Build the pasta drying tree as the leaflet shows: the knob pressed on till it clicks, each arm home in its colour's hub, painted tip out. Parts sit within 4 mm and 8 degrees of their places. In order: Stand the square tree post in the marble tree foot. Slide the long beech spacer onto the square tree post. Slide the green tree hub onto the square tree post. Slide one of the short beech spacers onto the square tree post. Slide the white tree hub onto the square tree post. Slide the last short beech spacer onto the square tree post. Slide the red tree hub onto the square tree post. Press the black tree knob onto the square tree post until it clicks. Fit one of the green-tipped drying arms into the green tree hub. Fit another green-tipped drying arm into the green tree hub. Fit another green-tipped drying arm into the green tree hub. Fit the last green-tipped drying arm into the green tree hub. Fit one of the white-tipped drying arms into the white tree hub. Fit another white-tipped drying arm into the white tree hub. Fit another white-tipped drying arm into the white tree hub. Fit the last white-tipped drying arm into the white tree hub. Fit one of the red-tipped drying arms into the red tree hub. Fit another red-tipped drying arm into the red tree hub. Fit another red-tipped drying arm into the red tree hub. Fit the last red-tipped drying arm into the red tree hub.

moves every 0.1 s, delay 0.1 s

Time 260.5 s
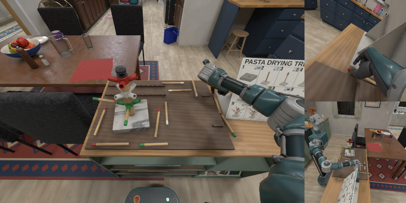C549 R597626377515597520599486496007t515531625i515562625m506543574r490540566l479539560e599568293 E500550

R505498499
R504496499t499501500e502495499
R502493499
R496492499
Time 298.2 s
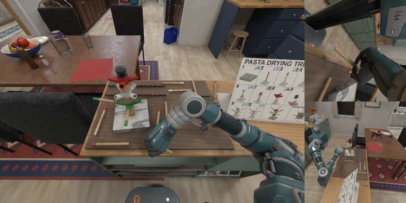C549 R495610295441577524464502407002t518534606i519556608m507545565r490542557l478541552e599597276 E500550

R491485521506528524500t500507497e520503457
R493486521506528524500i501493496e517503457
R495486520505528525500t500508497i501492496r500500499
R496487520505528525500i502492496
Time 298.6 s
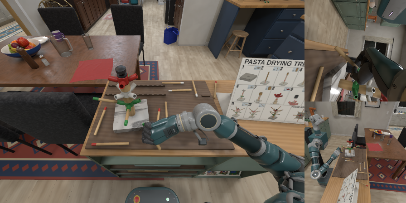C549 R492603305435554553432490427001t518534606i519556608m507545563r490543556l478541551e606599260 E500550

R498488520505528524500
R500488520505528524500
R501487519506527525500e466547451
R504487519506528525500
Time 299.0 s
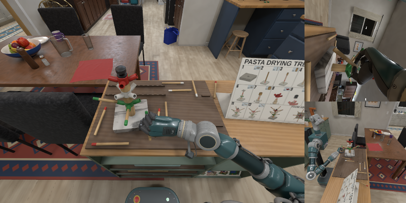C549 R492597315447529579416467456001t518535606i520556608m507545563r490543556l478541551e605606245 E500550

R508489520505528525500
R511490520504529524500
R514490521504528524500
R516490522504528524500
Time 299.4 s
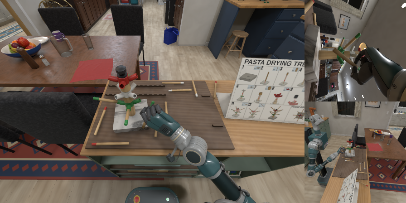C549 R497591324474509596421441484001t518535606i520556608m507545563r490543556l478541551e580627224 E500550

R519490523505528524500
R521489525504527524500
R521489526504525522500
R509494523503519516500e448504513
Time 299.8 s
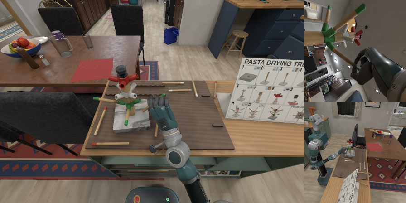C549 R506586334510500599443418506001t518535606i520556608m507545563r490543556l478541551e548635214 E500550

R495501517502512510500e472503516
R491503509t501506497
Rt501504499i499495497
R499499499500500500500t501503499r500500501
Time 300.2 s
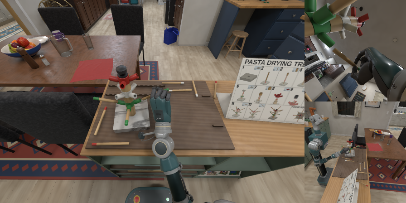C549 R509585341529501596460409513001t518535606i520556608m507545563r490543556l478541551e534637219 E500550

Ri500496497m500500501l501500501
R499500499m500500502
R497501499499497498500r500500501
R495501500497492496500e510501500
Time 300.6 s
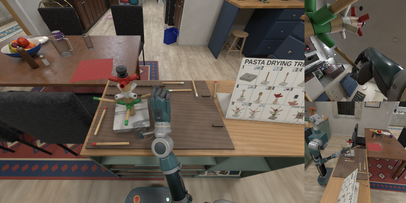C549 R508585341529501596460409513002t518534607i519556608m507545564r490543557l479541552e533637219 E500550

R495500499496491495500e511501500
R497500499498494497500e507500500
hold
hold
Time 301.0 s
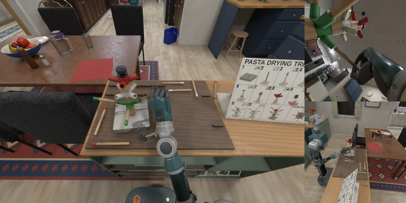C549 R507586341520503598454412512002t518534607i519556608m507545565r490543557l479541552e536637219 E500550

hold
R497501500
R495502500
R494502499500500499500
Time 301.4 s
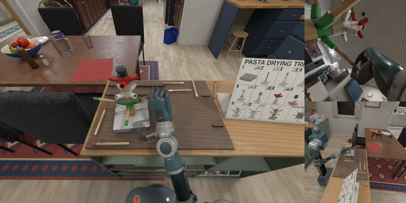C549 R506586341519503598454412512002t518534607i519556608m507545565r490543557l479541552e536637219 E500550

R494502499
R496501499
hold
hold
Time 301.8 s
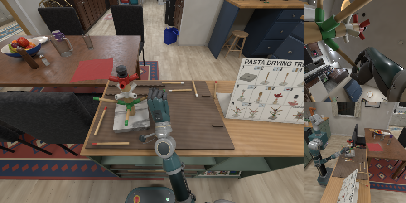C549 R505587341520503598454412512002t518534607i519556608m507545565r490543557l479541552e536637219 E500550

R493502498
R488504497
R485506497
R488506498e502501503
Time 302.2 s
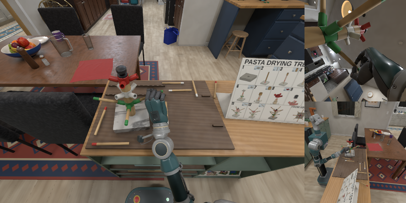C549 R502588341520503598454412512002t518534607i519556608m507545565r490543557l479541552e536637219 E500550

R492504499e502501503
Re501500502
hold
R498499499
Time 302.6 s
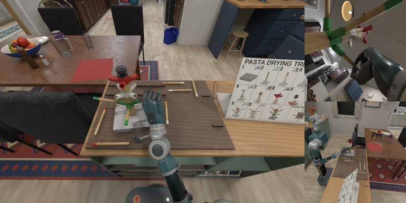C549 R500589341520503598454412512002t518534607i519556608m507545565r490543557l479541552e536637220 E500550

hold
Rt500502499i500498499
Rt500501500i500499500
Rt500499500i500501500
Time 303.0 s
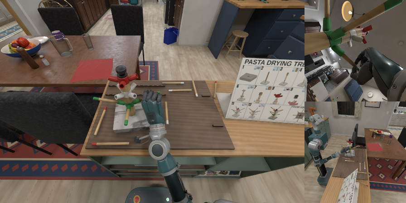C549 R499589341520503598454412512002t518534607i519556608m507545565r490543557l479541552e536637220 E500550

Rt500498500i500502500
Rt500497500i500503500
Rt500497500i500503500
Rt500497500i499505500m500499503r500500502l500499502
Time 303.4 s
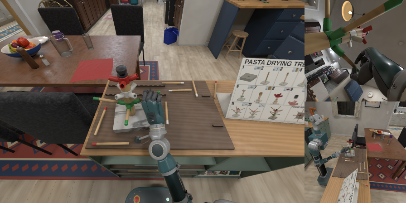C549 R499589341519503598454412512006t518531607i518559608m507545565r490543557l479541552e536637220 E500550

Rt499499499m500499505r500501504l500499504
Rm500499507r500498506l500499503
Rm499500506r500499504l501498503
R504496495500497500500t500501500l501498503
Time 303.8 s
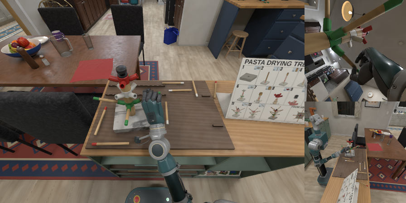C549 R499589341520503598454412512009t518530606i518563608m507544571r490542562l478540555e536637220 E500550

R512489486501491498500r500500502
R519485480502485497500m500500501l500500502
R521488482502481496500
R521491486501479495500m500500501r500499501e594481516
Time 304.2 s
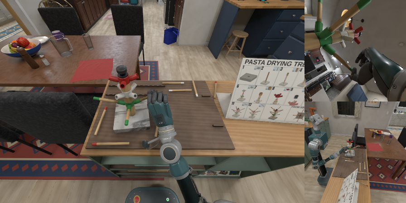C549 R504585335506501600450413504008t518530606i518564608m506544573r490541565l479538558e547636218 E500550

R519495491500479494500l500501501e603466525
R518499495499479493500r500499501e605449533
R517504498499480492500e599433538
R517507501498479491500e586420539
